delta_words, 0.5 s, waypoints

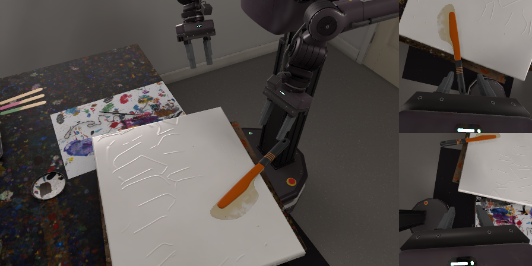R 1 592 871, 17 85 -50, -82 -16 -55, 51. L 184 614 609, -27 94 -20, -57 1 82, 55. Camera 763, 0 72 69, 100 1 0

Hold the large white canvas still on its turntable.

R right 2 down 21 near 4 tipnear 4 cw 16 tipright 13 L right 1 down 2 tipaway 0
